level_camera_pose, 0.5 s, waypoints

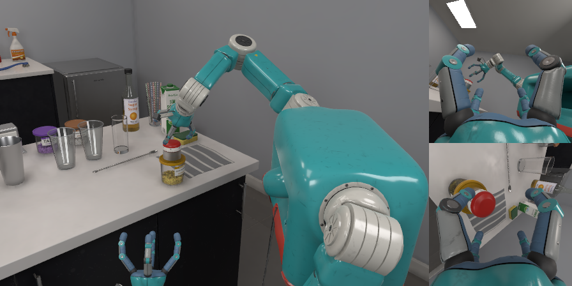R -125 443 1146, -36 73 58, 31 -49 81, 105, tips 0 -60 123, 59 0 123, 0 59 123, -60 0 123. L -130 542 695, -1 -83 56, 9 -56 -82, 105, tips 0 59 123, 60 0 123, 0 -60 123, -59 0 123. Camera 647, 1 39 92, 100 -3 0
R469611537464573558531451581105t500500500i500500500m500500500r500500500 L467636424499417556509444418105t500500500i500500500m500500500r500500500

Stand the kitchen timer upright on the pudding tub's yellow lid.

R473601530464573558531451581105 L467635424499417556509445417106
